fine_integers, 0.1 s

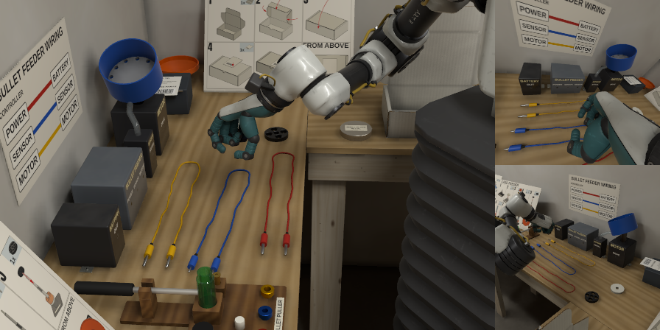R 335 -399 159, 32 11 -94, 33 -94 0, 12, tips 17 28 106, 17 66 107, 6 43 74, -10 40 66, -21 39 60. Base. Camera 842 536 809, -43 -73 -53, -85 52 -4
33464,-39928,15865,-29956,-5122,-5298,1227,1700,2764,10618,1732,6643,10747,601,4339,7420,-1006,4013,6604,-2143,3895,5979,0,0,0

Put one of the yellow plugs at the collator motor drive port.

33498,-39956,15844,-29948,-5123,-5313,1262,1704,2755,10619,1668,6706,10779,593,4345,7437,-1010,4020,6579,-2109,3969,5942,-7,918,572
